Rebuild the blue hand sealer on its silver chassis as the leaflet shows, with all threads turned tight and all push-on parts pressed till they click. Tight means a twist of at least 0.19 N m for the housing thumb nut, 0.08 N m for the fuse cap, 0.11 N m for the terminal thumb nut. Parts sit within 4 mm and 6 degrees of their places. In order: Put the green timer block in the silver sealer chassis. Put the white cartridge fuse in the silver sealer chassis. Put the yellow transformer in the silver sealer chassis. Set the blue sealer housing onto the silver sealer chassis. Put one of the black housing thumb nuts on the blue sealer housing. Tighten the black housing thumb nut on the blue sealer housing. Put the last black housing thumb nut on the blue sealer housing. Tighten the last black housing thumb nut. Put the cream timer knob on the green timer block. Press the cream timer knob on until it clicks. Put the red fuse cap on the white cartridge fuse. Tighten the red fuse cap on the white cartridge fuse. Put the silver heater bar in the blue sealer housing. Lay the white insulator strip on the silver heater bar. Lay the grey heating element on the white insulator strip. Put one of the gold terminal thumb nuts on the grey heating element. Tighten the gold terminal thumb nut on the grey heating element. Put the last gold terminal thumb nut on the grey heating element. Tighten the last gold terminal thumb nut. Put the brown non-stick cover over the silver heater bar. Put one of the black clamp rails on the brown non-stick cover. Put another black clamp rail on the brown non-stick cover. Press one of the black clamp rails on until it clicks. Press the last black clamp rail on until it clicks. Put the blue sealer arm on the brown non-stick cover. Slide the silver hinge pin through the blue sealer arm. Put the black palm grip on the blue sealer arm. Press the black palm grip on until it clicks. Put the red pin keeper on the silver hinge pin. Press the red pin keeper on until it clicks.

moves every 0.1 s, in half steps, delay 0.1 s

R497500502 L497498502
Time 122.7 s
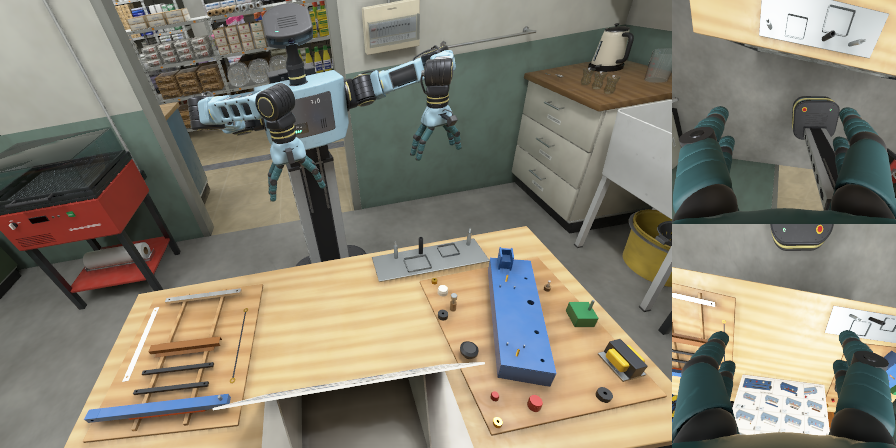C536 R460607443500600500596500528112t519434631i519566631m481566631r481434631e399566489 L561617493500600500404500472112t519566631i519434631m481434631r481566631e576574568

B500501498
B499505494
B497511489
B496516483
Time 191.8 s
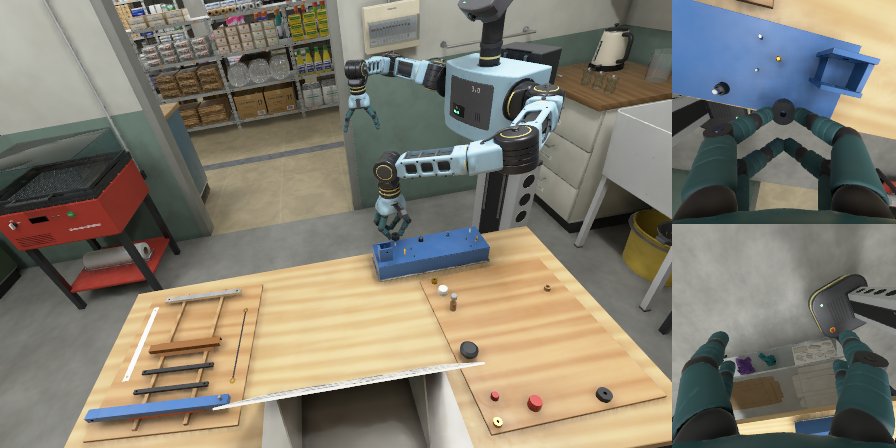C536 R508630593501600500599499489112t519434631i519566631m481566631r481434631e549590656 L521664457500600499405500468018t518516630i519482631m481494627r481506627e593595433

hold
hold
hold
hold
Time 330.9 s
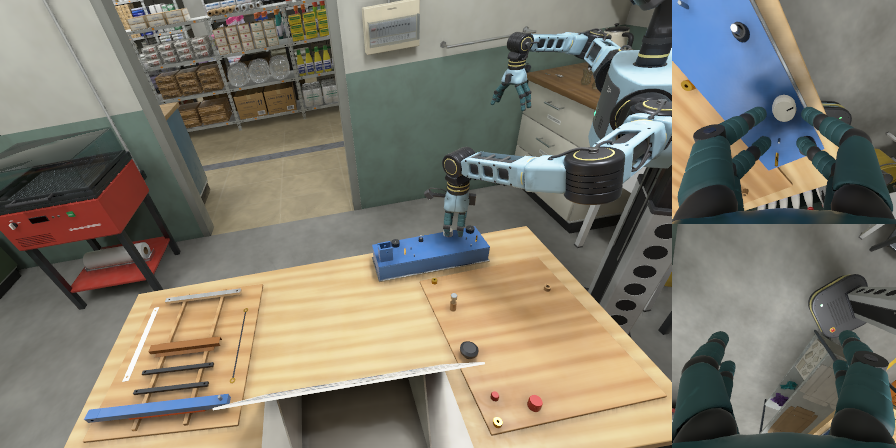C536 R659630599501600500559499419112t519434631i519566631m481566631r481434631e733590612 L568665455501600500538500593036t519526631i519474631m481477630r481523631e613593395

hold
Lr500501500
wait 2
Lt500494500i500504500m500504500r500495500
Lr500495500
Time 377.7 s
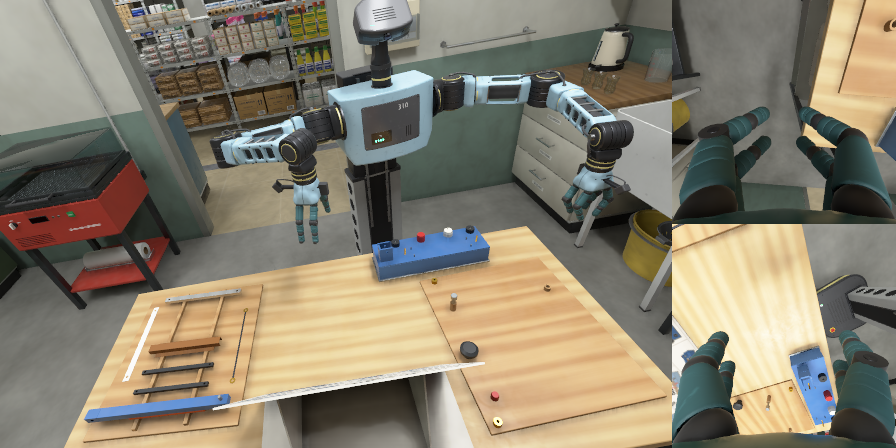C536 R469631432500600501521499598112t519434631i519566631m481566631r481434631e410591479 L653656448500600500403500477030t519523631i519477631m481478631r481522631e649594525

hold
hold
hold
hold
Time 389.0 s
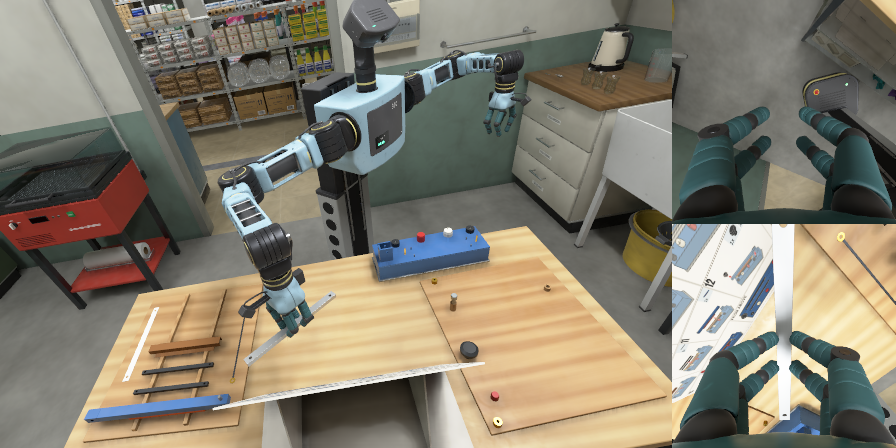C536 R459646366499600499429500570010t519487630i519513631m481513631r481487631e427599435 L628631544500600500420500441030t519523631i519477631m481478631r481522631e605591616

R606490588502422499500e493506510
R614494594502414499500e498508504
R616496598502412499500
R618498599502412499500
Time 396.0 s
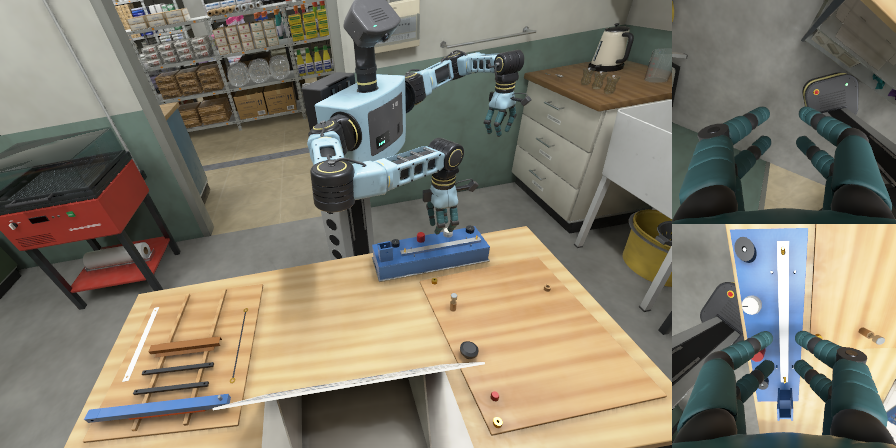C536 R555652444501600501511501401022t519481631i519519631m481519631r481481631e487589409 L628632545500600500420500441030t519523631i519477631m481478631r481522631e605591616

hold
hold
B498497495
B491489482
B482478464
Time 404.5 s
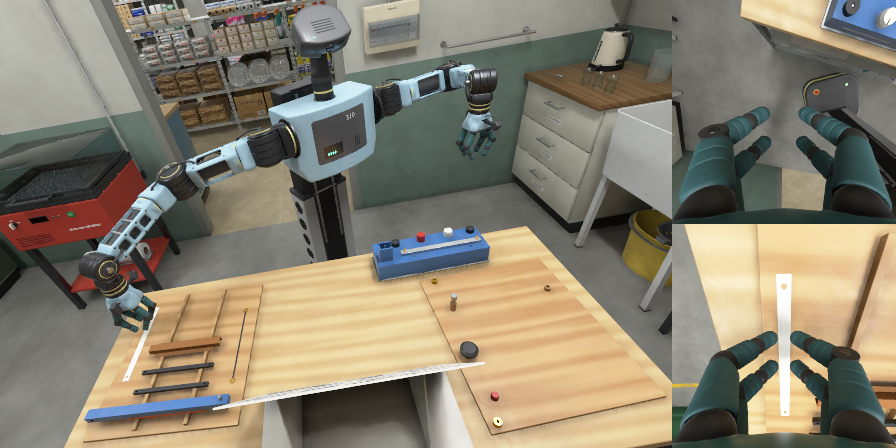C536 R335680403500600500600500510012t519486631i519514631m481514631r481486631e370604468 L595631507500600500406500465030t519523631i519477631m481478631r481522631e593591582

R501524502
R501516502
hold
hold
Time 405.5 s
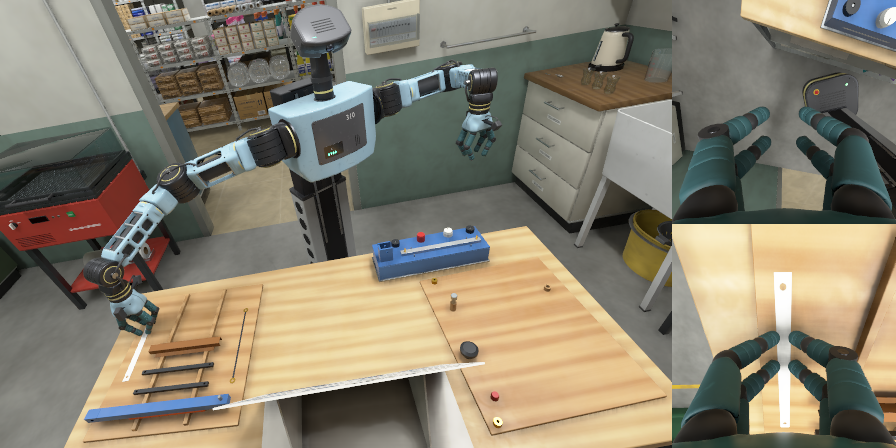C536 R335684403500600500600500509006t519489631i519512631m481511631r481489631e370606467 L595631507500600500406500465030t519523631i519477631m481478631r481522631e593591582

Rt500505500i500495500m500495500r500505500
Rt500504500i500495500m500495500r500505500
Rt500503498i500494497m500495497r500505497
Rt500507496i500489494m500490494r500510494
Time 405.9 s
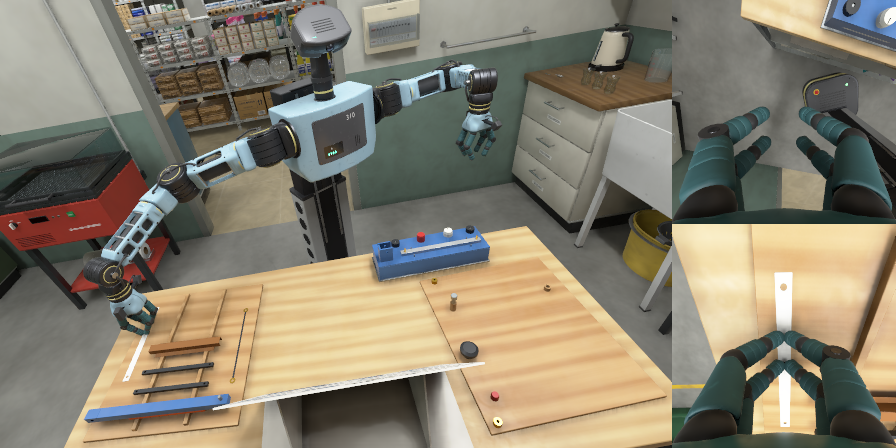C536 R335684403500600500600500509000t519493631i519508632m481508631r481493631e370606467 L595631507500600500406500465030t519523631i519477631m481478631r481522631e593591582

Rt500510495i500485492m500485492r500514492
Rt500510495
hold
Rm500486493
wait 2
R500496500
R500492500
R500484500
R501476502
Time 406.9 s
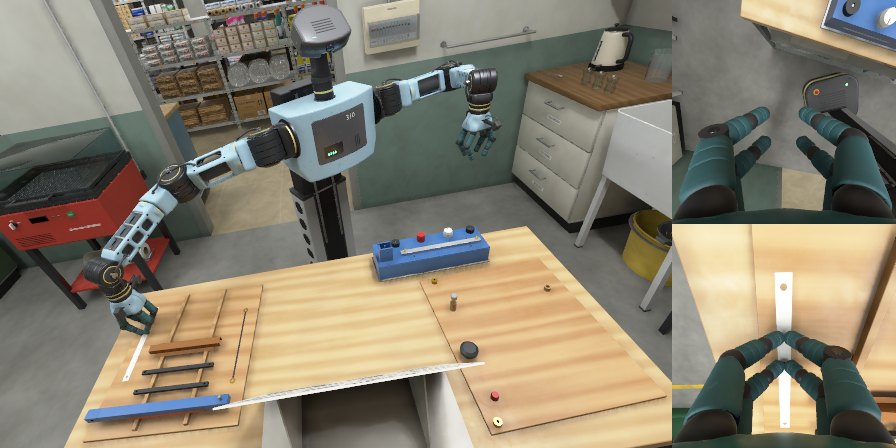C536 R335684403500600500600500509000t519493631i519508631m481508631r481493631e370606467 L595631507500600500406500465030t519523631i519477631m481478631r481522631e593591582

R500476503
R501480502
R501486502
hold
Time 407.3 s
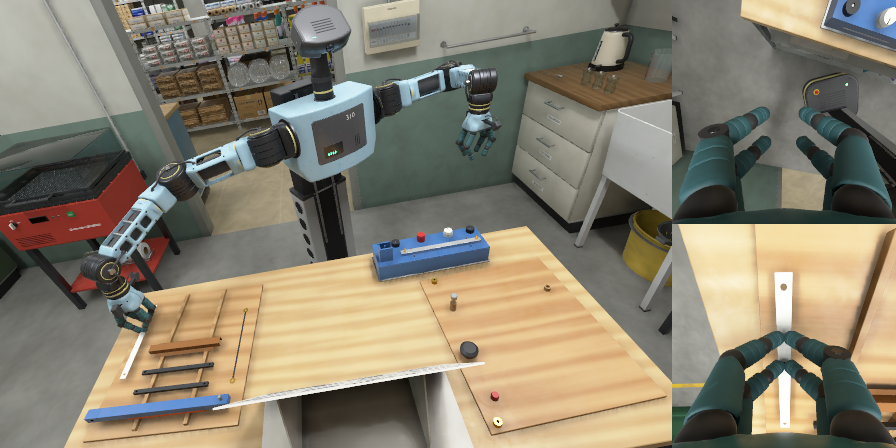C536 R335681403500600499600500509000t519493631i519508631m481508631r481493631e370604468 L595631507500600500406500465030t519523631i519477631m481478631r481522631e593591582

hold
hold
hold
R500496503
R500490503
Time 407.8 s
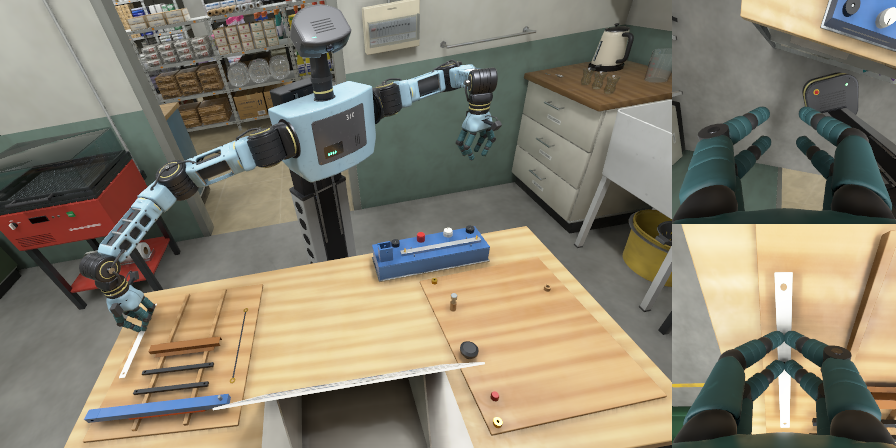C536 R335680403500600500600500509000t519493631i519508631m481508631r481493631e369604468 L595631507500600500406500465030t519523631i519477631m481478631r481522631e593591582

R500480503e498500504
R501470502e498500507
R501462502
R501460502
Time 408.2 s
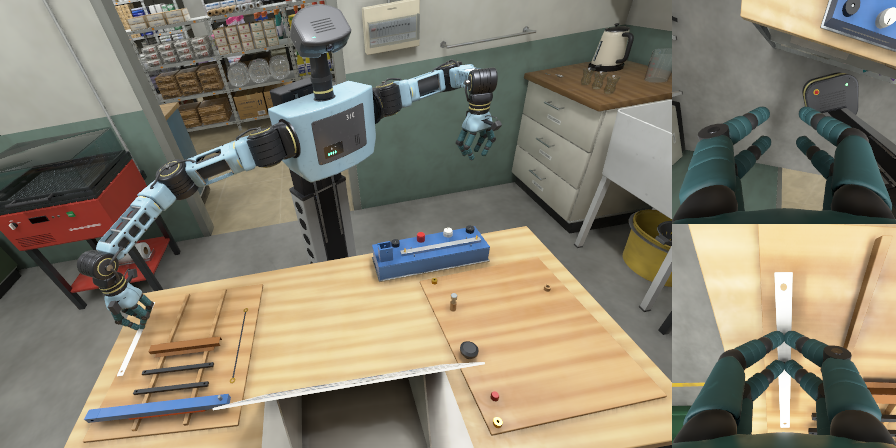C536 R335677403500600499600500509000t519493631i519508631m481508631r481493631e369604469 L595631507500600500406500465030t519523631i519477631m481478631r481522631e593591582

R500462503
R501470502
R501480502
hold
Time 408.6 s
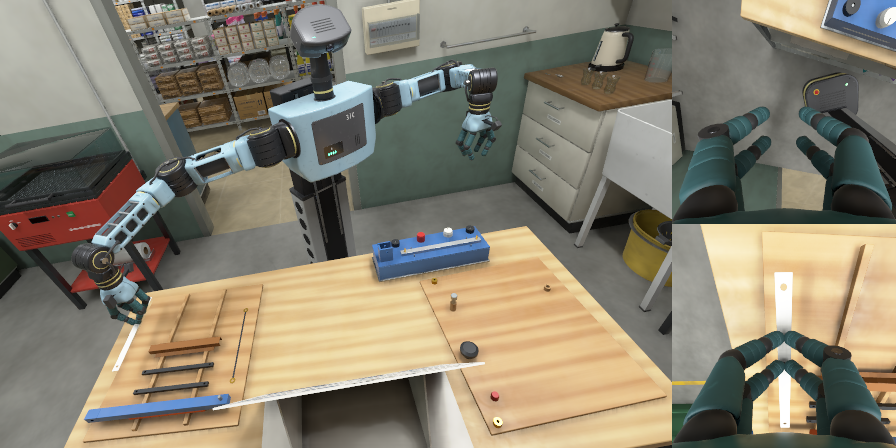C536 R335672403500600499600500509000t519493631i519508631m481508631r481493631e369602470 L595631507500600500406500465030t519523631i519477631m481478631r481522631e593591582

hold
hold
hold
B502503500
B507512500
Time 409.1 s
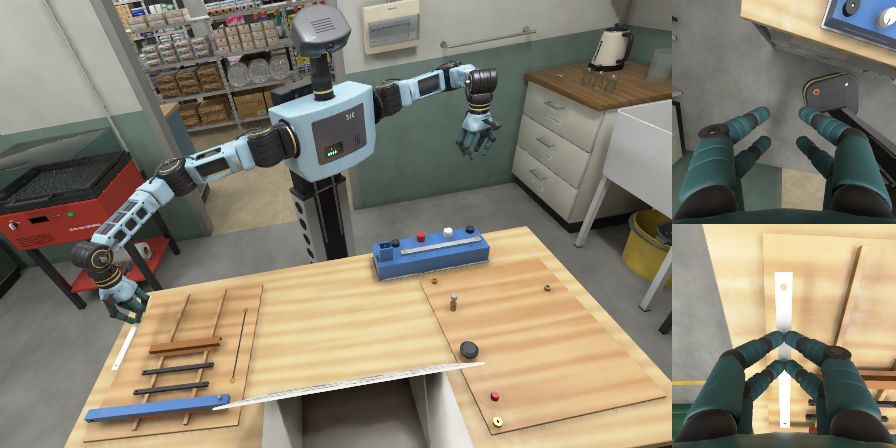C536 R335671403500600500600500509000t519493631i519508631m481508631r481493631e369602470 L595631507500600500406500465030t519523631i519477631m481478631r481522631e593591582

B514524500
B522536500
B528546501
B531553501
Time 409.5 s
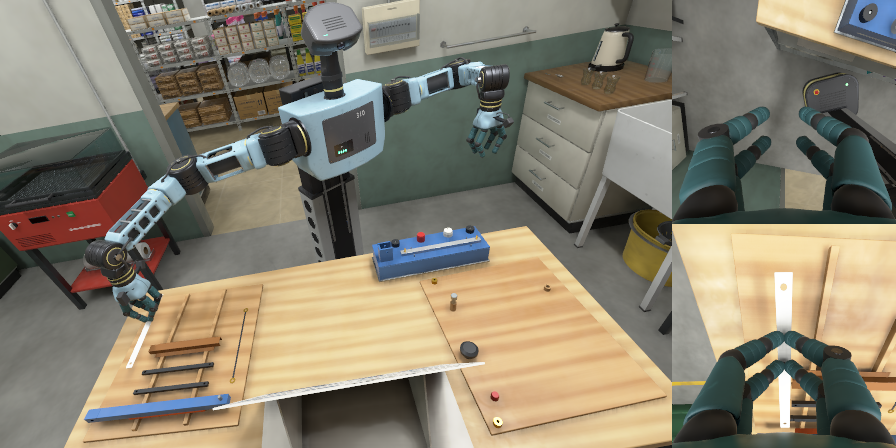C536 R347671404500600499600500509000t519493631i519508631m481508631r481493631e379602472 L607631509500600500406500465030t519523631i519477631m481478631r481522631e603591583

B532555501
B532553501
B529548501
B524540500
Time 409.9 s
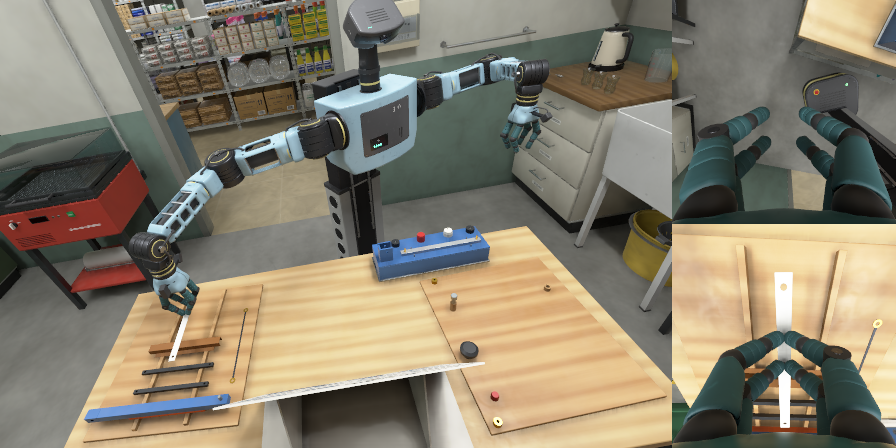C536 R374671406500600499600500510000t519493631i519508631m481508631r481493631e404602473 L634632511500600500407500464030t519523631i519477631m481478631r481522631e628591586

B517529500
B510517500
hold
hold
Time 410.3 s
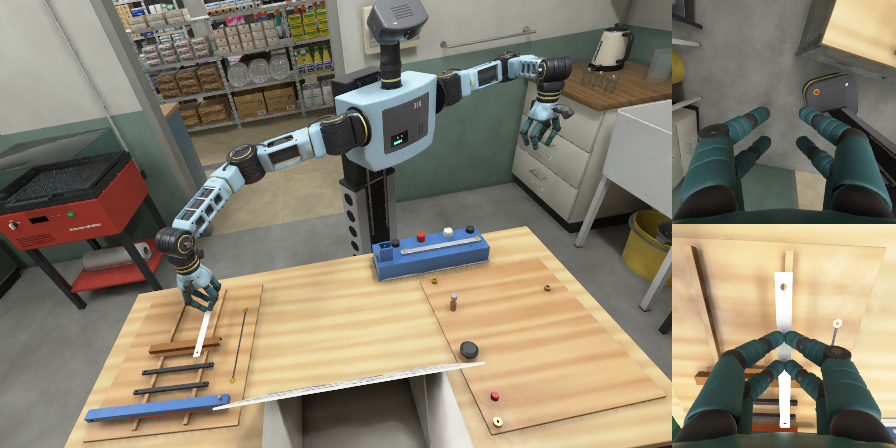C536 R387670407500600499600500510000t519493631i519508631m481508631r481493631e419602475 L647632513499600500407499464030t519523631i519477631m481478631r481522631e643591587

hold
hold
hold
hold
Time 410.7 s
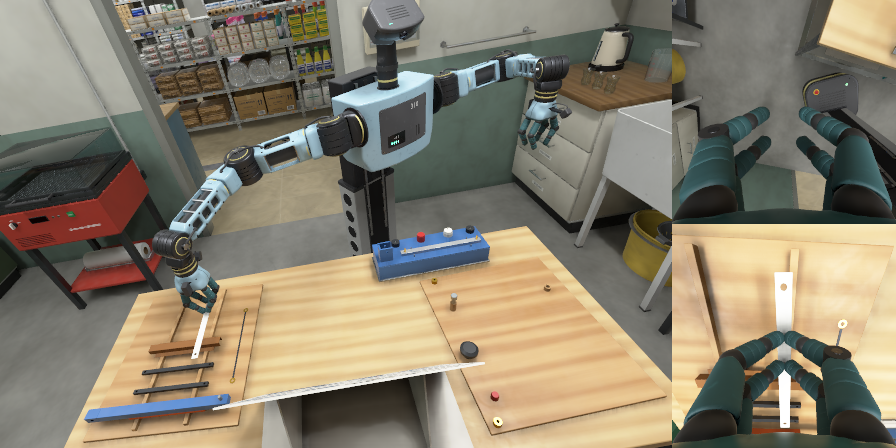C536 R385671407500600500600500510000t519493631i519508631m481508631r481493631e419602475 L645631512500600500407500464030t519523631i519477631m481478631r481522631e643591587

hold
hold
hold
R501488502
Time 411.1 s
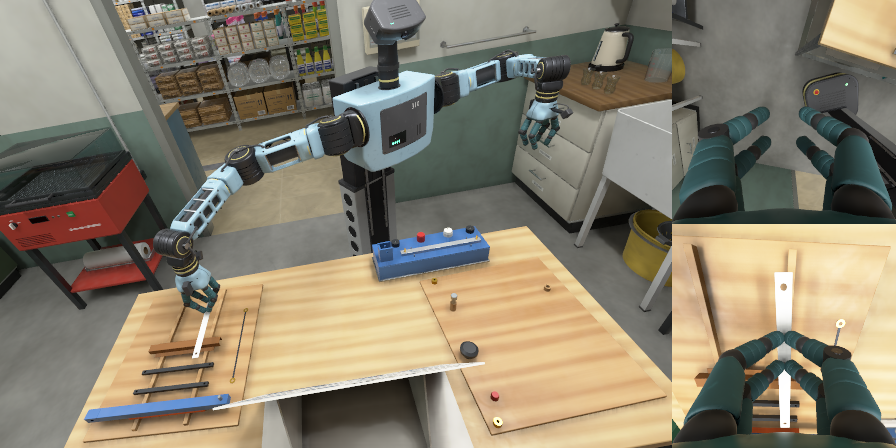C536 R385671407500600499600500510000t519493631i519508631m481508631r481493631e419602475 L646631512500600500407500464030t519523631i519477631m481478631r481522631e643591587

R501474502
R501452502
R504434502
R514418502500496500500
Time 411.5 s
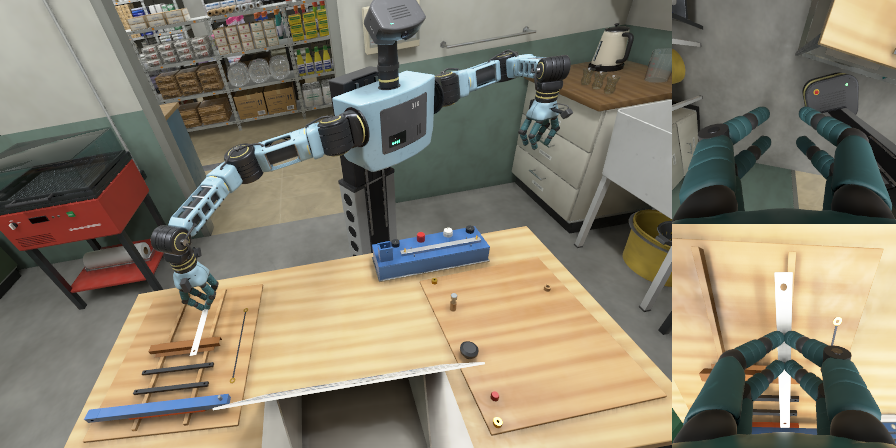C536 R386667407500600499600500510000t519493631i519508631m481508631r481493631e419601475 L646631512500600500407500464030t519523631i519477631m481478631r481522631e643591587

R528410501500492500500e497478522
R551414501500486500500e495482524
R576428501500480500500e496486528
R601450501502472499500e497492530
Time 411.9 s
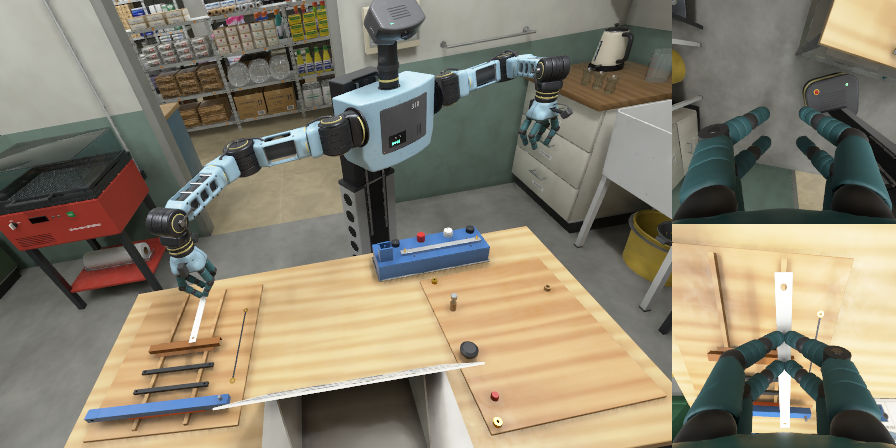C536 R390654407500600499599500514000t519493631i519508631m481508631r481493631e418597478 L646631512500600500407500464030t519523631i519477631m481478631r481522631e643591587

R623470500502466499500e498498524
R638484501502462499500e499502518
R647494502500460497500e499502516
R652498505500458497500e500504510
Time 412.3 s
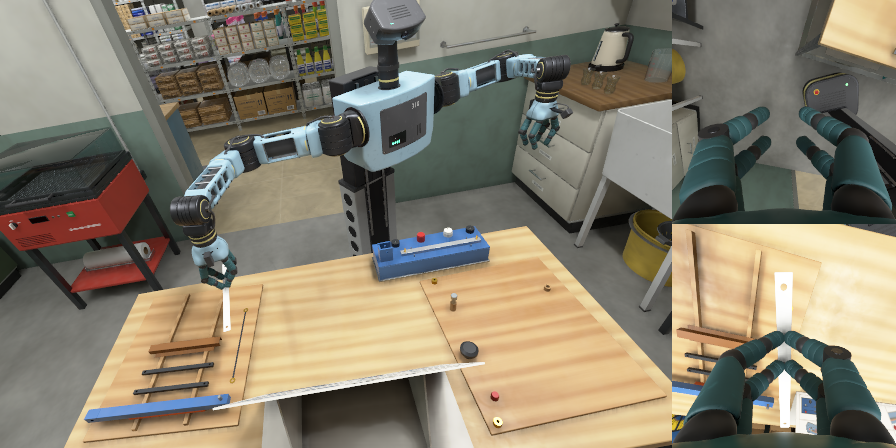C536 R409649407499600499595501531000t519493631i519508631m481508631r481493631e418597483 L646631512500600500407500464030t519523631i519477631m481478631r481522631e643591587

R654500509502458496500e500504500
R654500511502458496500e500502493
R652500515502458496500e501502482
R652500518500458497500e502502473
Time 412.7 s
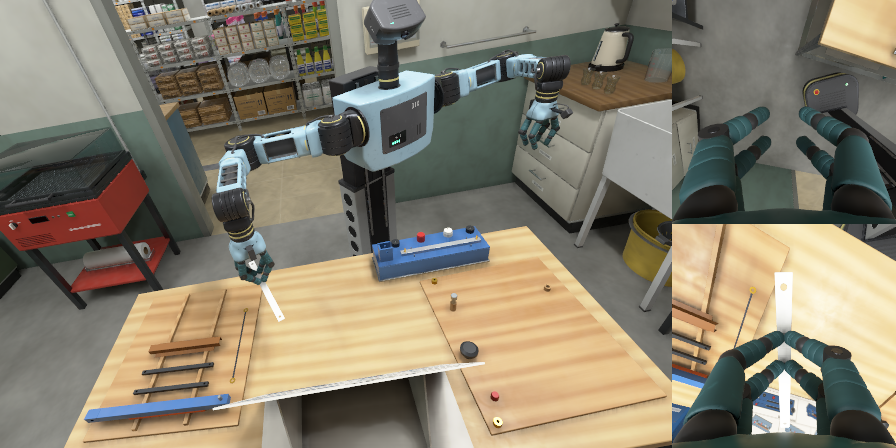C536 R432649408500600500586500551000t519493631i519508631m481508631r481493631e418597483 L646632512500600500407500464030t519523631i519477631m481478631r481522631e643591587

R651498521500456497500e503502465
R652500525500458497500e505500456
R652500528502456496500e508498444
R651500531502458496500e512498433
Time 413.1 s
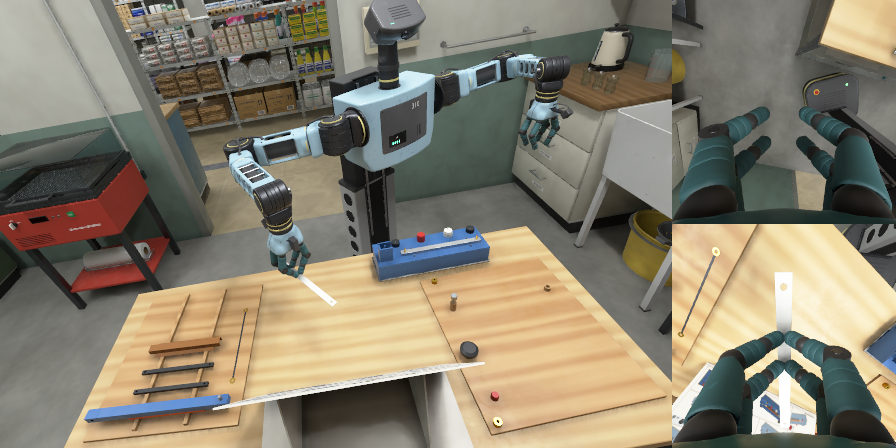C536 R455649411500600500572500569000t519493631i519508631m481508631r481493631e418597479 L646631512500600500407500464030t519523631i519477631m481478631r481522631e643591587

R651500534502458496500e517494422
R649500538500458497500e523496415
R647500542500458497500
R647498545502458499500
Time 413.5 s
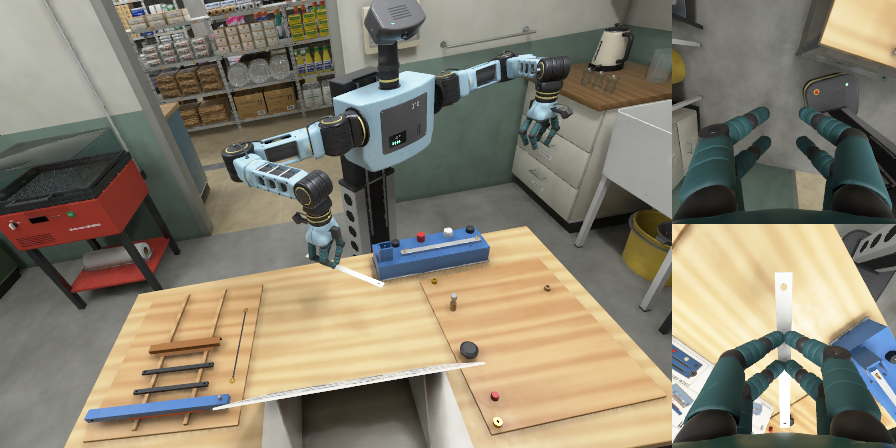C536 R478649416500600501555499584000t519493631i519508631m481508631r481493631e420596468 L646632512500600500407500464030t519523631i519477631m481478631r481522631e643591587

R646498547502458499500
R646500550502456499500
R644500554502456496500
R642500558502458496500
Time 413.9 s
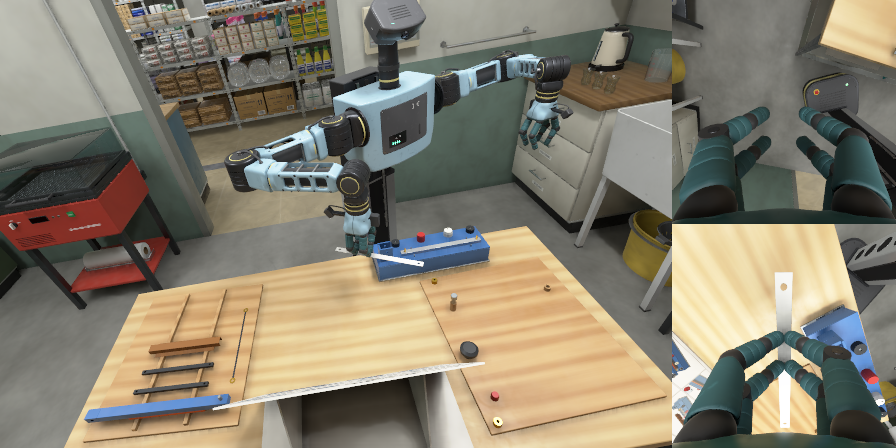C536 R501649422499600501535499594000t519493631i519508631m481508631r481493631e428595451 L646632512500600500407500464030t519523631i519477631m481478631r481522631e643591587

R640498562502458496500
R639500565500458497500e625488390 Le499500498
R638500566502458499500
R630508562502460499500
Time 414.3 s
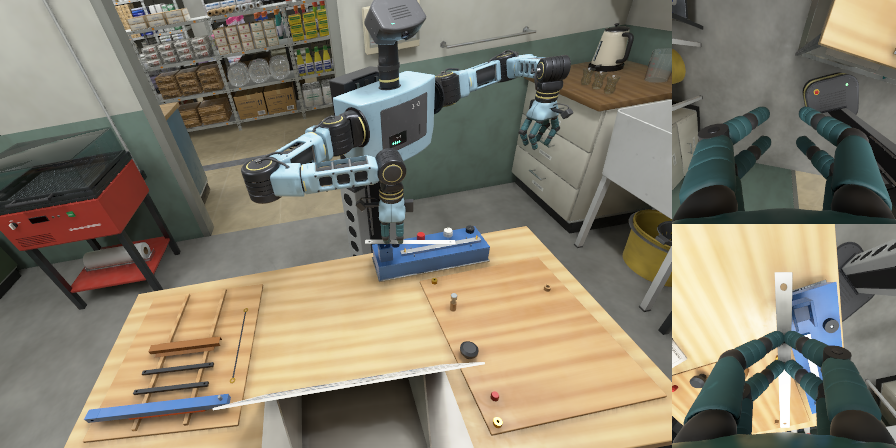C536 R522649432500600502513498599000t519493631i519508631m481508631r481493631e443594433 L646631512500600500407500464030t519523631i519477631m481478631r481522631e643591587

R616518558502464499500
R595534549500470497500
R575548539500476497500
R549556528
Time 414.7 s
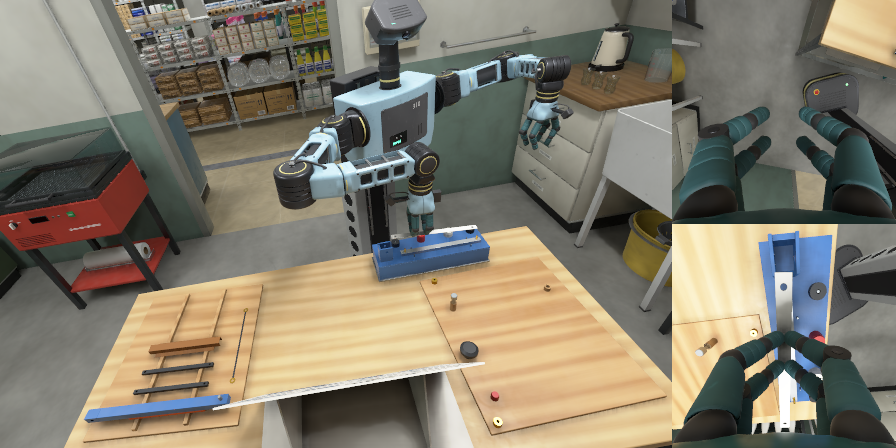C536 R540652440499600502494498600000t519493631i519508631m481508631r481493631e464593421 L646632512500600500407500464030t519523631i519477631m481478631r481522631e643591587

R530560517500490497500
R514552509
R505540504
R500524503
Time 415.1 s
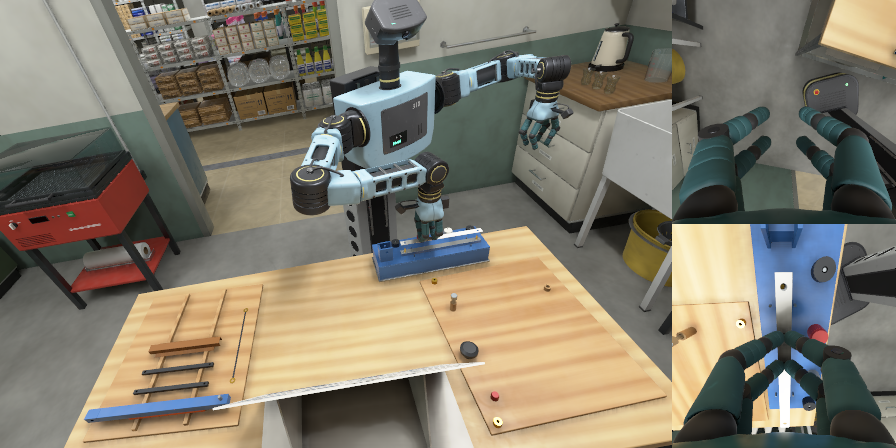C536 R545661442499600503489497599000t519493631i519508631m481508631r481493631e473596419 L646632512500600500407500464030t519523631i519477631m481478631r481522631e643591587

hold
hold
hold
hold
hold
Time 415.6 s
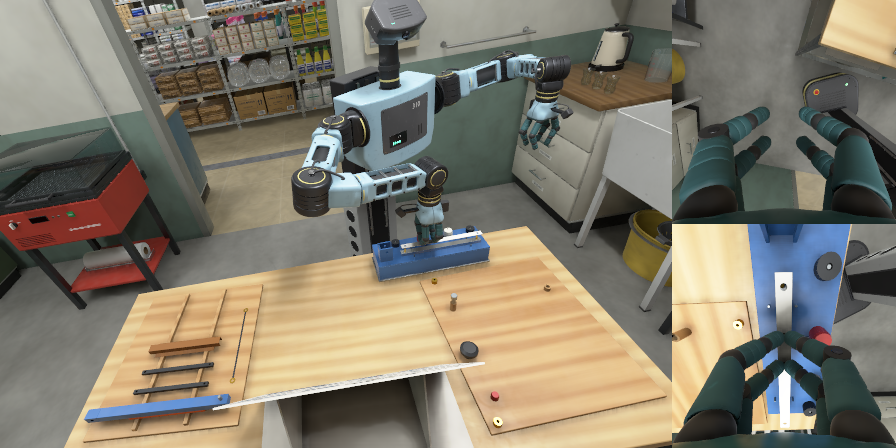C536 R546663443500600502488498599000t519493631i519508631m481508631r481493631e473598419 L646632512500600500407500464030t519523631i519477631m481478631r481522631e643591587

R498500501
hold
R496502501
hold
R496500501
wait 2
R498500501
R498504501
R498508501498500501500
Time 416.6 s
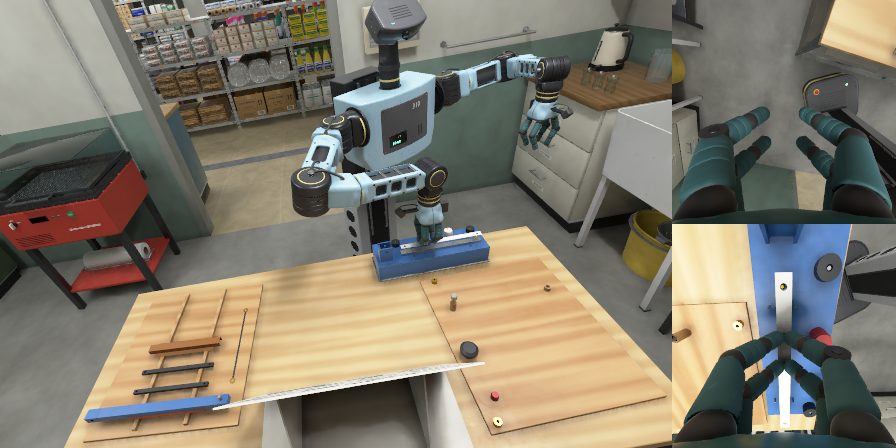C536 R545663443500600502488498599000t519493631i519508631m481508631r481493631e473598419 L646632512500600500407500464030t519523631i519477631m481478631r481522631e643591587

R498514501
R499516498
R499518498e504502499
R497516500e504498499
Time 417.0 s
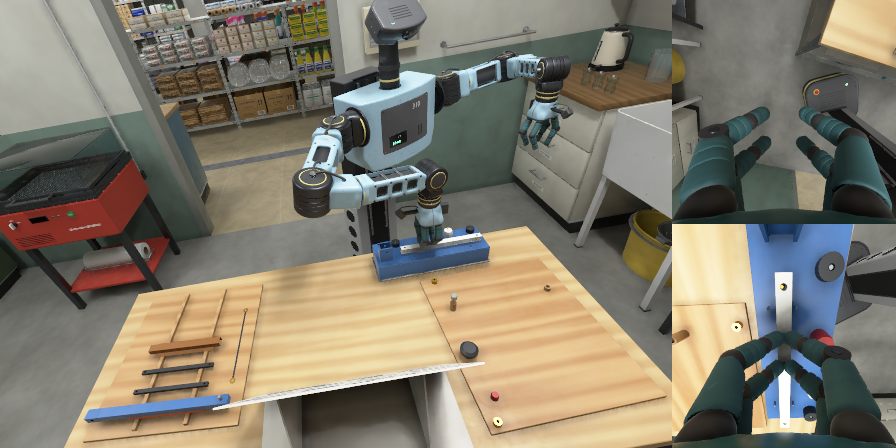C536 R545665443499600502488498599000t519493631i519508631m481508631r481493631e474598419 L646632512500600500407500464030t519523631i519477631m481478631r481522631e643591587

R498512501
hold
hold
hold
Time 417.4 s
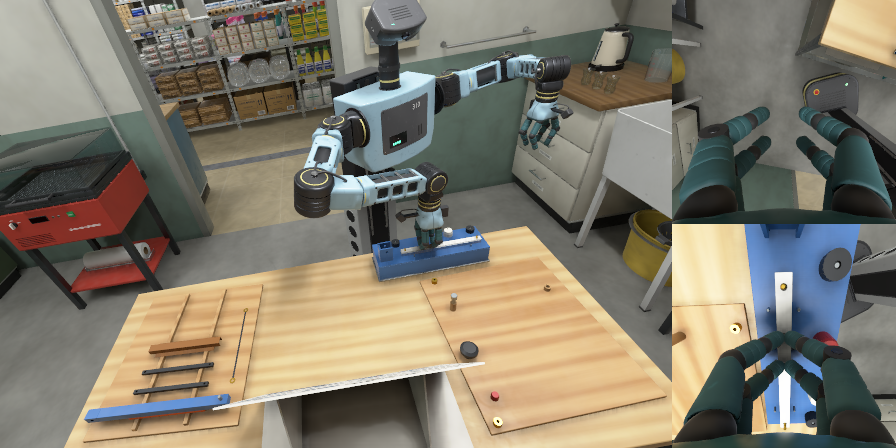C536 R545667443499600502488498599000t519493631i519508631m481508631r481493631e474598419 L646632512500600500407500464030t519523631i519477631m481478631r481522631e643592587

hold
Rt500508496i500487493m500487494r500512494
R498500501500502500500t500502498i500495497m500495497r500505497
Rt500495499i500504499m500504499r500496499
R498500501500500500500t500493500i500507500m500507500r500493500
R497496500t500492501i500508501m500508501r500492501
R497490500t500496501i500505501m500505501r500495501
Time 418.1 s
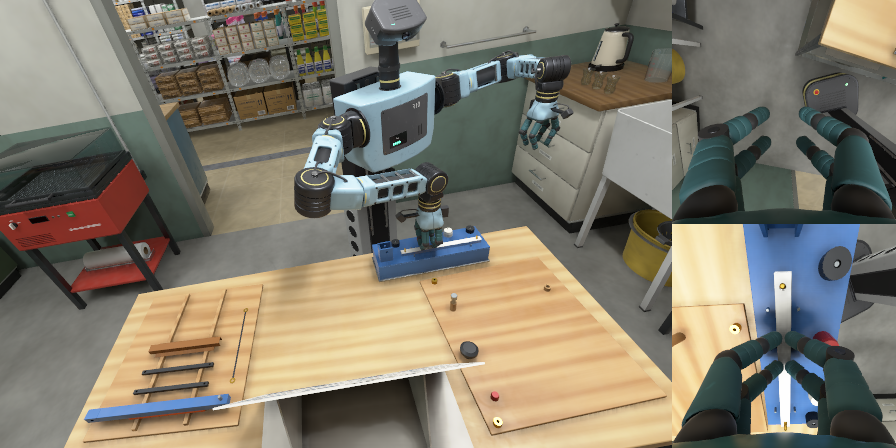C536 R545667443499600502489498599005t519489630i519510630m481510630r481490630e474598419 L646632512500600500407500464030t519523631i519477631m481478631r481522631e643592587

R497478500i500502500
R498470501
R498466501
R498470501
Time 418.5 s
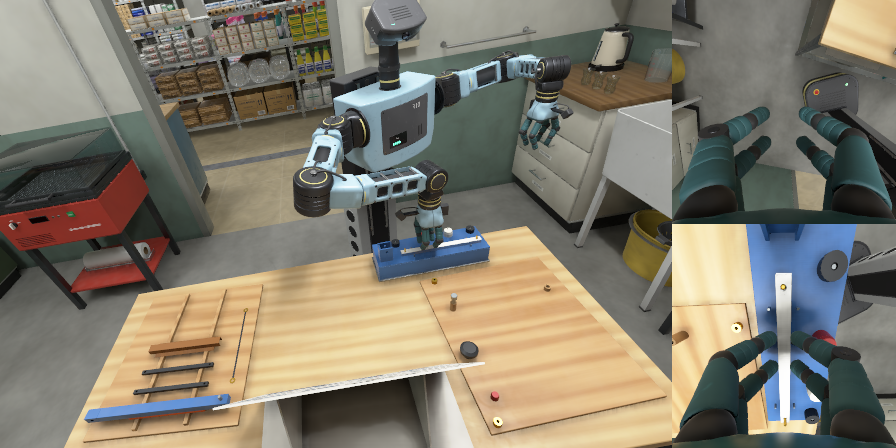C536 R545665442499600502489498599013t519485631i519515631m481515631r481486631e474597419 L646632512500600500407500464030t519523631i519477631m481478631r481522631e643592587

R497478502
hold
hold
R498498501
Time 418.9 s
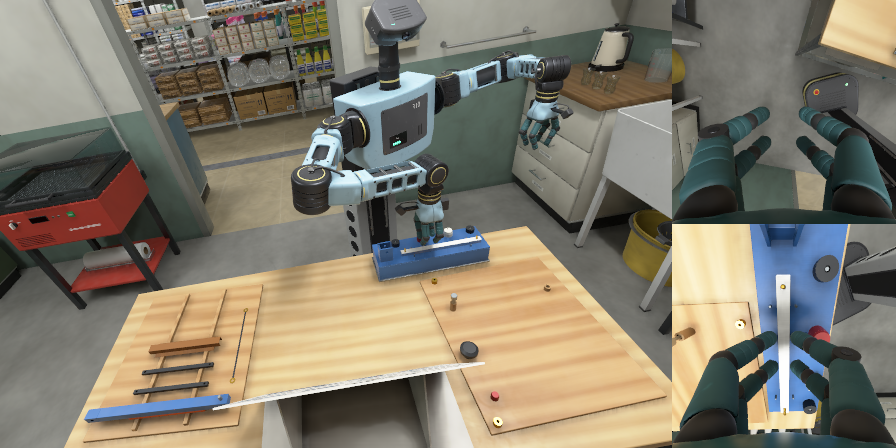C536 R545661443499600502489498599013t519485631i519515631m481515631r481486631e473596419 L646632512500600500407500464030t519523631i519477631m481478631r481522631e643592587

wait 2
Rt500498501i500502501m500502501r500497501
Rt500485504i500515504m500515504r500485504
Rt500468504i500533504m500533504r500467504
Rt500458500i500544500m500544500r500456500
